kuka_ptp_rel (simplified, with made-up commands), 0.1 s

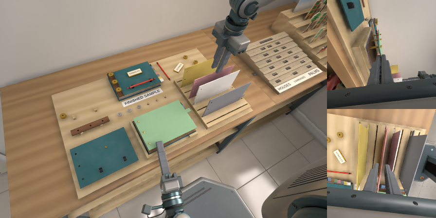R joints 111 31 -126 113 -82 61 -16, 551 -160 183, 0 0 -100, -100 1 0, 18. L joints 18 52 -100 125 -82 -78 18, 400 176 68, 96 -27 -1, 1 0 100, 2. Torso joints 790. Base. Camera 201 310 695, 45 -30 -84, -47 -88 6

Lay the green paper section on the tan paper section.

R: PTP_REL {A1 -1.10, A2 -0.10, A3 -0.32, A4 -0.17, A5 -1.24, A6 -0.60, A7 0.50}
L: PTP_REL {A1 0.09, A2 0.14, A3 0.01, A4 0.53, A5 1.40, A6 0.26, A7 -0.40}
L: GRIP(0.0)
